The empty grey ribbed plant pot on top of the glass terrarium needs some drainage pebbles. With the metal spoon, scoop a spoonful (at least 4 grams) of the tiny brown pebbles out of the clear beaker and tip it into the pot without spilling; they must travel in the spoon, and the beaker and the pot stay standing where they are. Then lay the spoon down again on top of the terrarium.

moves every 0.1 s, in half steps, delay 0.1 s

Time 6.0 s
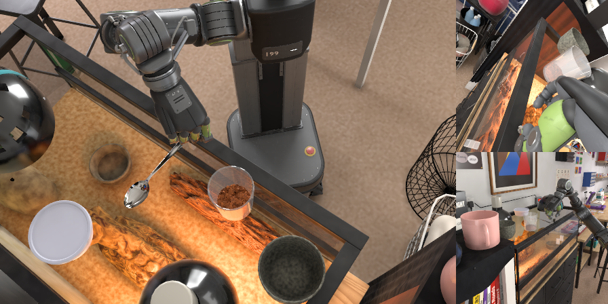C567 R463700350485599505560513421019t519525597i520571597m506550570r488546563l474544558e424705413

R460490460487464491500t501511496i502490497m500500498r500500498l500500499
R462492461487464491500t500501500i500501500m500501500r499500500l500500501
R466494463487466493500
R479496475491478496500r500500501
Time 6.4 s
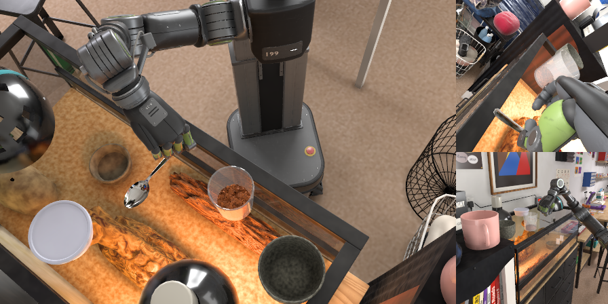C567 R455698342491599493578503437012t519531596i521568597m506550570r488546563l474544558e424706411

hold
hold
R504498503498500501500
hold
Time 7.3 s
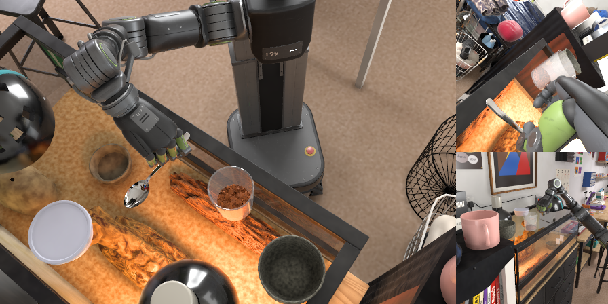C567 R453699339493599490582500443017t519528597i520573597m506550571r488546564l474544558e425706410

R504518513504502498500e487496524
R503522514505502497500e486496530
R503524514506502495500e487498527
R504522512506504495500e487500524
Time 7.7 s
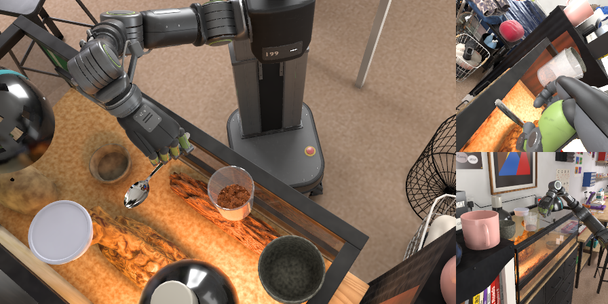C567 R453702342494600493582501442017t519528597i520573597m506550571r488546564l474544558e423706413

R502518508506502495500e491502518
hold
hold
hold
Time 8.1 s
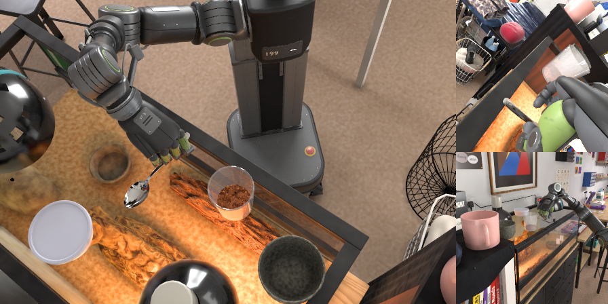C567 R453705343497600496581500441017t519528597i520573597m506550571r488546564l474544558e421706417

hold
hold
R505498502
hold
R505498502
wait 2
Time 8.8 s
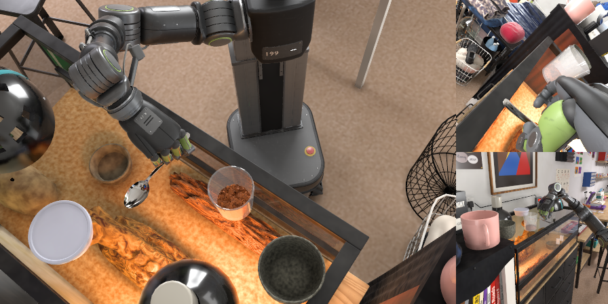C567 R454705343497600496581500441017t519528597i520573597m506550571r488546564l474544558e421706417

R504510503
R504522503e487526500
R502528504e485532496
R501522502
R503514501
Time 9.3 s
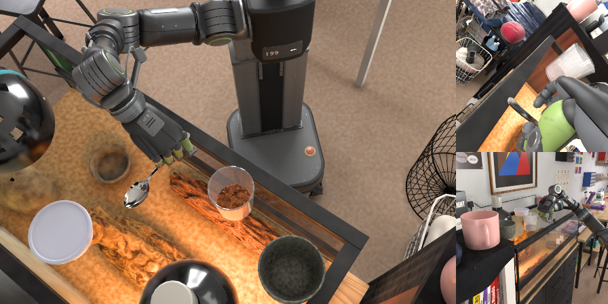C567 R454708343497600496581500441017t519528597i520573597m506550571r488546564l474544558e420709416

R503508501
hold
hold
hold
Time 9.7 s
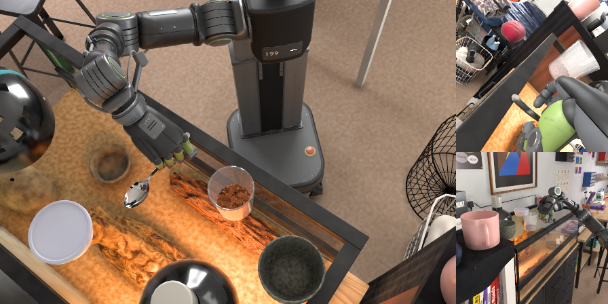C567 R454711343497600496581500441017t519528597i520573597m506550571r488546564l474544558e419711417

R503502501t500503500i500498500
Rt500505500i501495500
hold
Ri501495500
Ri500495500
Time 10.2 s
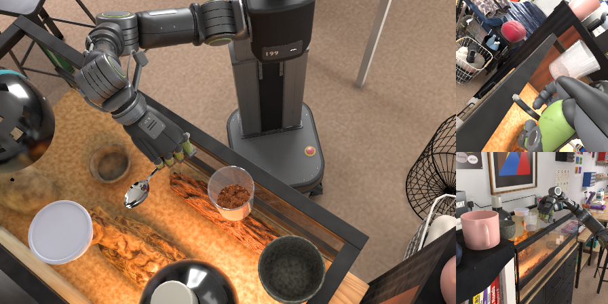C567 R454711343497600496581500441011t519532597i521568597m506550571r488546564l474544558e419711417

Rt500501500i500495499
Rt500502501i501495499
Rt500503501i501495499
Rt500503501i501495499
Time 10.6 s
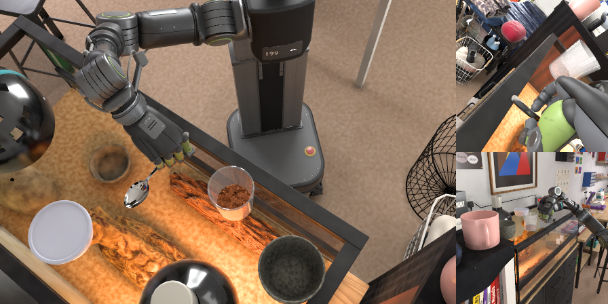C567 R454711343497600496581500441006t519534597i522562597m506550571r488546564l474544558e419711417

Rt500503501i501496499
Rt499500501i500496499
R502502499t500500499i500498499l500500499
Rt500502498i500497498m500499498r500500498l500500498
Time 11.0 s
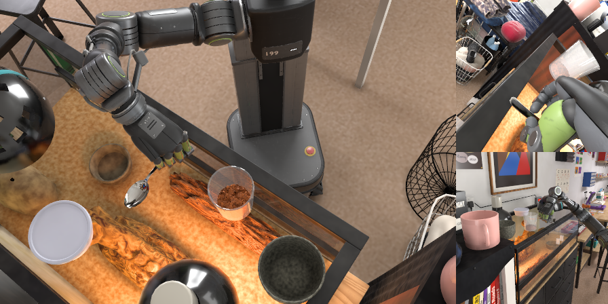C567 R454711344497600496581500441002t519536597i522559596m506550571r488546564l474544558e419711417

Rl501500498
Rt501504499i501496498m500500497r500500498l501500498
R502496499m500500497r500500498l501500498
R503490501
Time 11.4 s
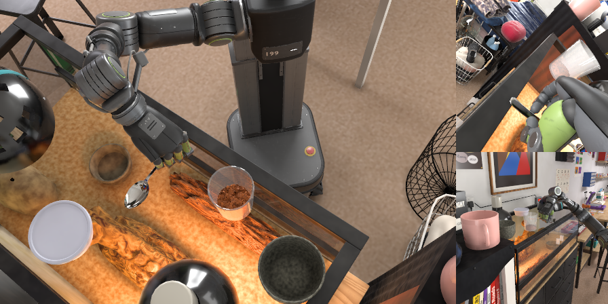C567 R454711343497600496581500441002t519536596i522559596m506550568r488546562l475544556e419711417

R503484501
R503478501m500500498r500500498l500500499
R503472501
R504470503
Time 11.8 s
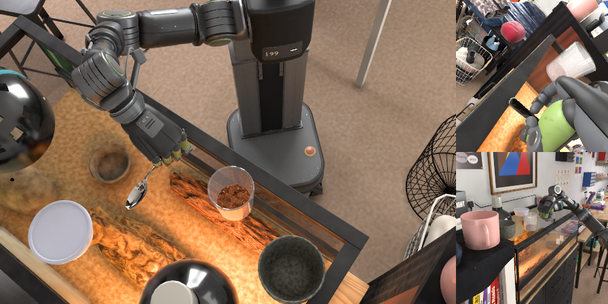C567 R453708343497600496581500441001t519536597i523557595m506550566r488546560l475544555e420709416

R504466503t500504498m500500498r500501498l500500499
R503468501e513486489
R503476501
hold
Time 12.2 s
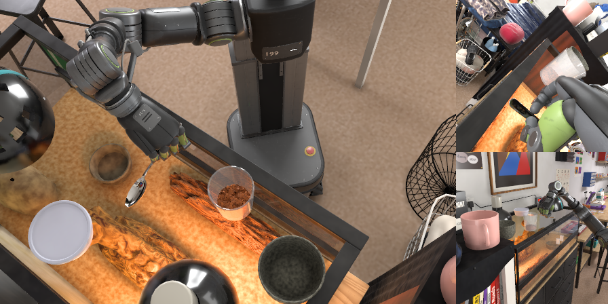C567 R454702343497600496581500441001t519536597i523557595m506550564r488547558l475544554e422706415

R503498501t501505497r500500499l500501499
hold
Rt501508496i501495498m500500499r500500498
R507488496500506496500
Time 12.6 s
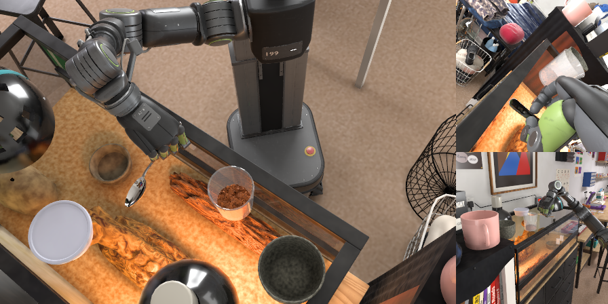C567 R454702343497600496581500441001t519537597i523557595m506550563r488547557l474545553e423705414

R515470486505516488500m500500498l500500499
R523456475509524482500t501505497i499498499m500500499
R526452471510528479500m500500501r500500501l500500501
R526452471510530479500
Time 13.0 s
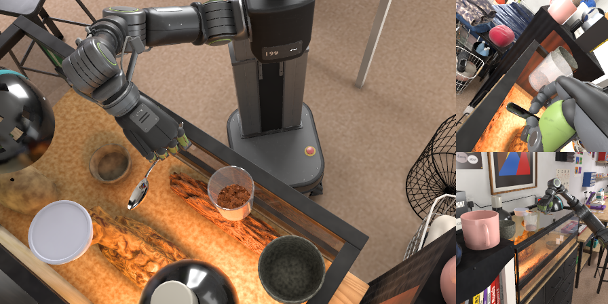C567 R456696340505600500574496433000t518537597i523557595m506550562r488547556l474545552e426702413

R525452474508530480500
R526452476507530479500t502507496i501496498m500500501r500500501
R526454476507530479500t500504498i501495497
R526456476507530479500t500504499l500500499
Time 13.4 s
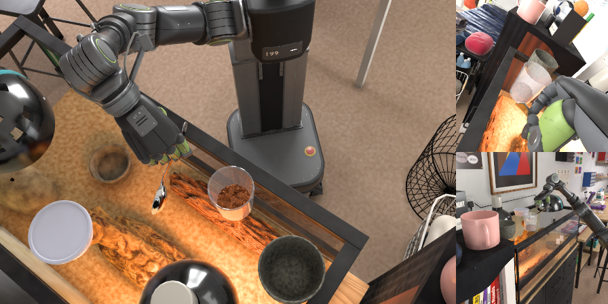C567 R461687335520598504558492419000t519540596i523556595m506550563r488547557l474545553e432697409

R526458476505530479500t500505498i501494496m500500499r500500499
R524458477505532479500l500500498
R525458479505532479500t501506497m500501498r500501498
R525460479504530478500
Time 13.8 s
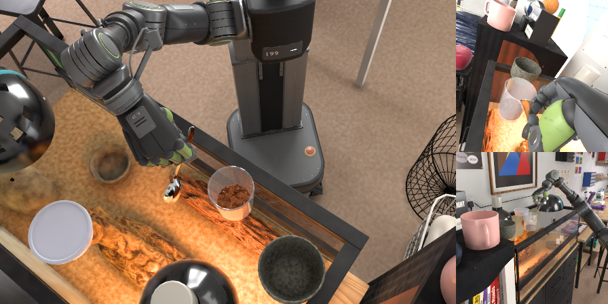C567 R466679330534594503539489408000t518540596i524555595m506550563r488547556l474545552e438693407

R527462478503530479500
R525464479503530479500
R526462480504530480500
R526462480504530478500
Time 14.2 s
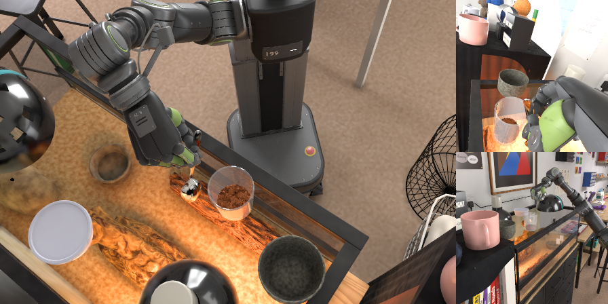C567 R471672325547588497518488402000t518540596i524555595m506551561r488548555l474545551e443690406

R526464480504530478500
R526466480503530479500
R526466480503530479500
R526466480503530479500
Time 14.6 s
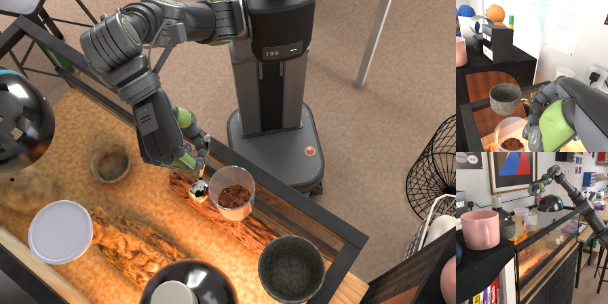C567 R476665321558581489496490401000t518540596i524555595m506551561r488548555l474545551e448688405

R526466480503530479500
R526470480503530479500
R526470480502530477500
R527472482502530477500
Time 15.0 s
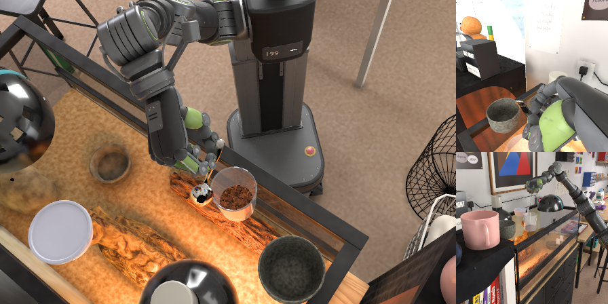C567 R480659316566572479475494403000t518541596i524555595m506551561r488548555l474545551e453686404

R527474482502530477500t503506497i500494497l500501500
R527478482502530477500
R527480482501528475500
R527482482501528475500t502508496
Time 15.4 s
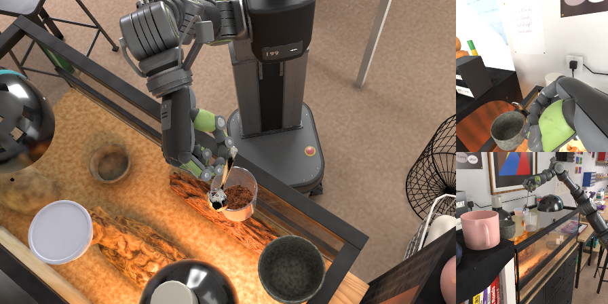C567 R485654312571561466456501410000t519541596i523553594m506551561r488548555l474546551e458685405

R525484483501528475500t500506497
R528486484501528475500t500505498
R528488484501528475500i500499498
R522490487501522479500
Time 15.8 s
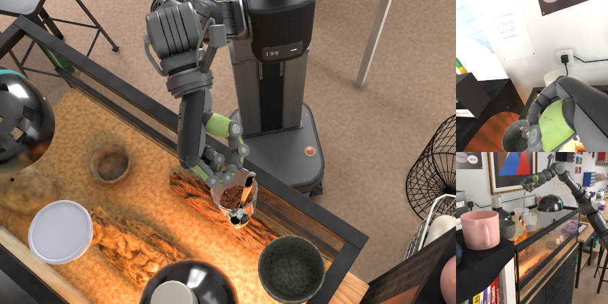C567 R490651308573549453441511420000t519541597i523554595m506551561r488548555l474546551e461684405

R513494494t501506497i501498497
R506498499i501496497
Rt501506497
hold
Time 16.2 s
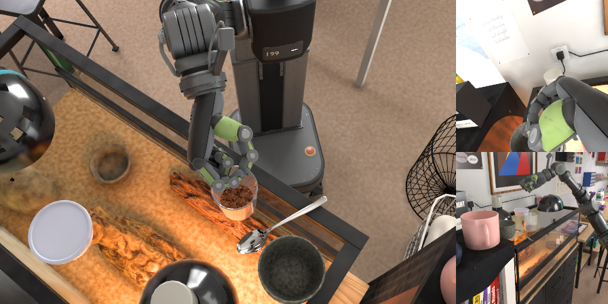C567 R492651306573545448437515424000t519543596i523555594m506551561r488548555l474546551e464683405

hold
R504498503t500501499i500499499m500500499r500500499l500500499
R508506503499496507500t500499500i499500500e496506496
R513518504500486518500t499494501i499507502m500499503r500498502l500500501
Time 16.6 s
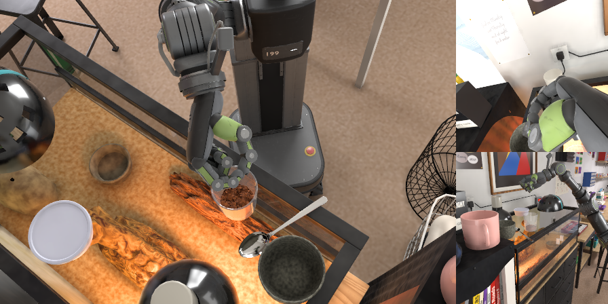C567 R492650306573545448437515424000t519543596i523555595m506551561r488548555l474546550e464683405

R520530504500478527500t500488502i498514503m500499507r500498507l500499504
R522534504498474532500t500487502i498516503m500500506r500499508l501498507
R525536505499472534500t500490501i498511501m500500505r500500506
R523534506499472534500m500500504l500499504
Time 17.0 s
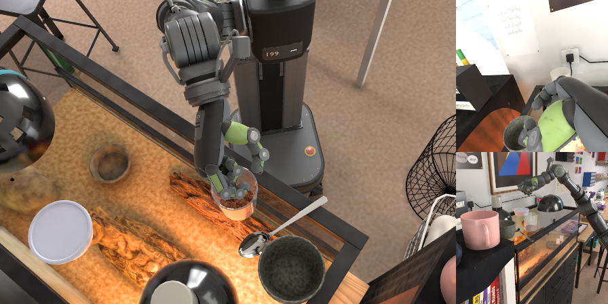C567 R495657307570557458446504416012t519531598i521569598m506550567r488546561l474544555e462685404

R523534506501474533500t500498499
R523534506500474531500r500500501
R526534507500474531500
R525534505498472532500
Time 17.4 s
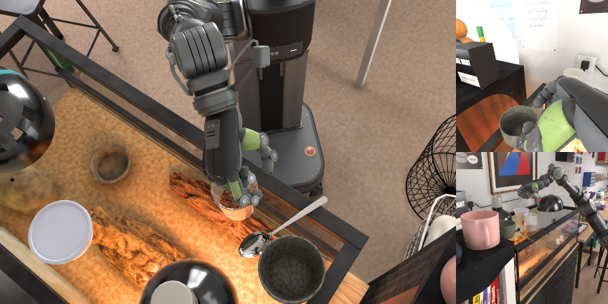C567 R499664308563572470462494408017t519528597i520573598m506550570r488546563l474544558e462685403

R525534505498472532500
R523536506498474532500
R524536508501474533500
R524534508501474533500
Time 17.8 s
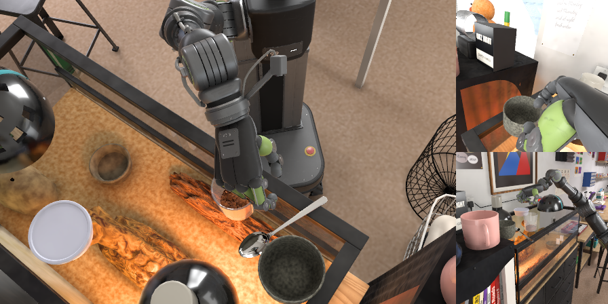C567 R503671309550584479482487403017t519528597i520573598m506550570r488546564l474544558e462686401

R526534507498474532500
R528536506498474532500
R526536507498474532500
R524536508501472533500
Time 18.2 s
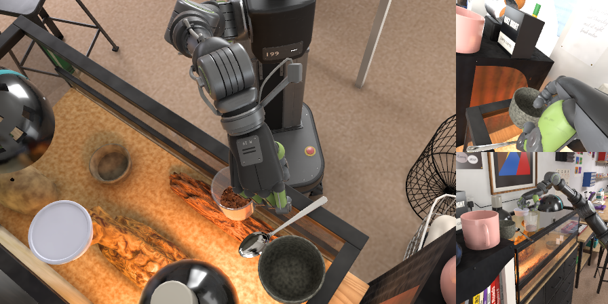C567 R507679310534593486502485401017t519528597i520573598m506550570r488546564l474544558e465687400

R524536508500472531500
R526536507500474531500
R526536507498474532500
R527536509499474534500
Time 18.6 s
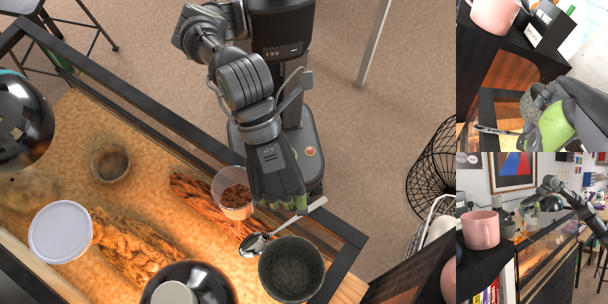C567 R510686311516598490523487403017t519528597i520573598m506550570r488546564l474544558e468688398

R525538510499474534500
R525538510500474531500
R524536508500474531500
R524536508500474531500
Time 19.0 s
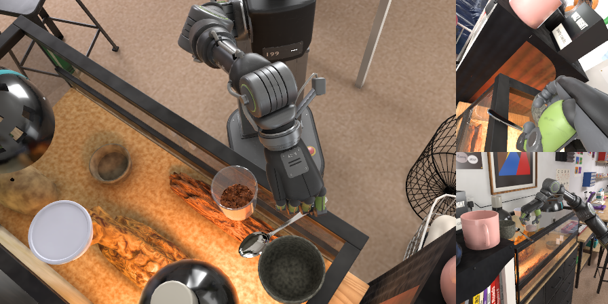C567 R514694312496599491542494409017t519528597i520573598m506550570r488546564l474544558e471689397

R521528507500478527500
R512516505
R504504504
R500498504498500501500
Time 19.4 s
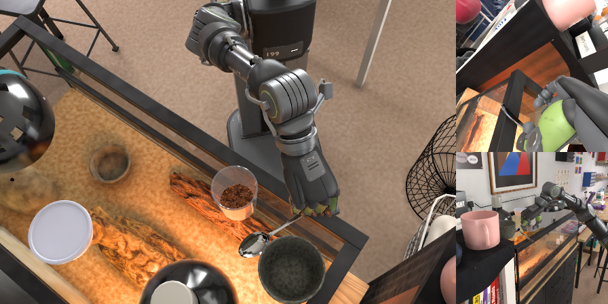C567 R517698313482598490553501415017t519528597i520573598m506550570r488546564l474544558e475690396

hold
R501498502
R502502504e489502496
R496520515
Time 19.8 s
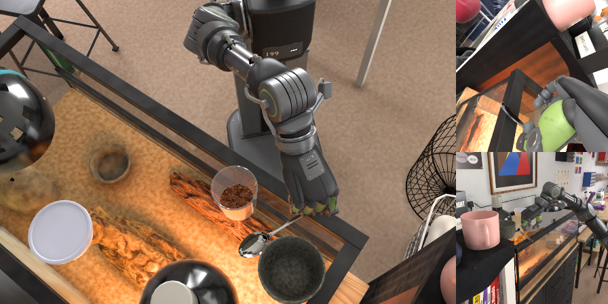C567 R517698313482598489553500415017t519528597i520573598m506550570r488546564l474544558e474690396

R489540528500502500500
R488546526
R495538516
R503526505
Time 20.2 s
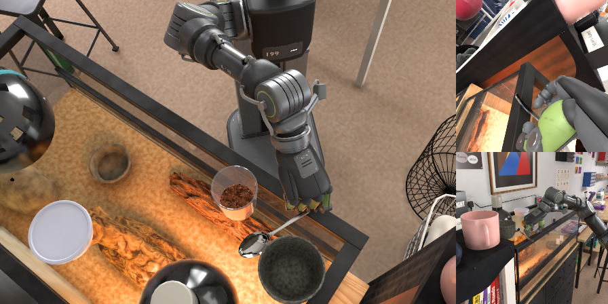C567 R515705317482598489552500415017t519528597i520573598m506550570r488546564l474544558e464688399

R505518502
R503512501
R501508502
hold
